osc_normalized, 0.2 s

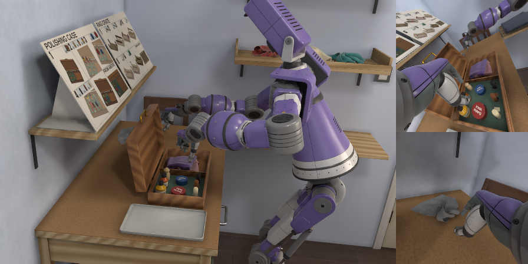R 692 -144 69, 37 29 -88, 83 -53 17, 20, tips 16 22 124, 15 72 125, 6 43 74, -10 40 66. L 352 309 192, 15 -14 -98, -69 69 -21, 24, tips 15 -19 124, 15 -75 125, 6 -43 74, -10 -40 66. Base. Camera -147 1474 826, 34 -85 -39, -92 -39 5

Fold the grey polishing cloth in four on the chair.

[0.049, 0.037, -0.033, 0.108, -0.017, -0.100, 0.59, 0.004, 0.003, 0.000, 0.000, 0.001, 0.000, 0.000, 0.000, 0.000, 0.000, -0.005, 0.003, 0.000, 0.000, 0.000, 0.000, 0.000, 0.000, 0.49, 0.000, 0.000, 0.000, 0.000, 0.000, 0.000, 0.000, 0.000, 0.000, 0.000, 0.000, 0.000, 0.000, 0.000, 0.000]
